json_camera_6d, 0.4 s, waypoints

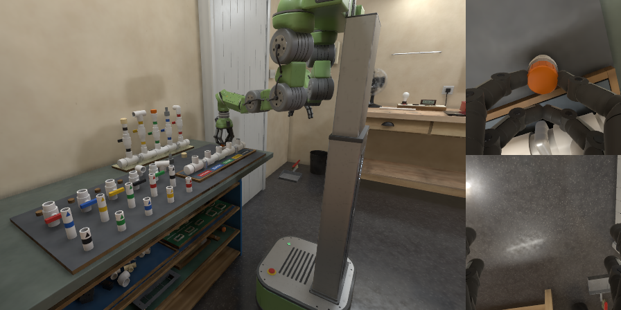R 456 -267 1604, 2 95 32, -74 -20 64, 126, tips 18 -74 147, 18 74 147, -18 74 147, -18 -74 147. L -47 -66 1348, 1 95 32, 84 -18 51, 22, tips 19 18 146, 18 -20 147, -18 -5 141, -18 5 141. Base. Camera 417, -2 -95 -31
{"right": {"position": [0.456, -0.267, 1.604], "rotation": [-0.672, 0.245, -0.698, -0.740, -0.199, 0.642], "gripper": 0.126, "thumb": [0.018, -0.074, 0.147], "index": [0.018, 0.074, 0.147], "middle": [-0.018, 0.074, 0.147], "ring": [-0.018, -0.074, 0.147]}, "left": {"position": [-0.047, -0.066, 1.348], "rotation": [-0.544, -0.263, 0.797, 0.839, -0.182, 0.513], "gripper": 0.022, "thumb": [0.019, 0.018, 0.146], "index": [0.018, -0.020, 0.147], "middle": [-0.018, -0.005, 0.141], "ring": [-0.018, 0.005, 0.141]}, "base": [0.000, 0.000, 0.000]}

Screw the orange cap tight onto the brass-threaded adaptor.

{"right": {"position": [0.456, -0.267, 1.605], "rotation": [-0.672, 0.246, -0.698, -0.740, -0.198, 0.643], "gripper": 0.126, "thumb": [0.018, -0.074, 0.147], "index": [0.018, 0.074, 0.147], "middle": [-0.018, 0.074, 0.147], "ring": [-0.018, -0.074, 0.147]}, "left": {"position": [-0.046, -0.059, 1.348], "rotation": [-0.544, -0.250, 0.801, 0.839, -0.180, 0.513], "gripper": 0.008, "thumb": [0.019, -0.005, 0.136], "index": [0.018, 0.014, 0.131], "middle": [-0.018, 0.010, 0.133], "ring": [-0.018, -0.010, 0.133]}, "base": [0.000, 0.000, 0.000]}
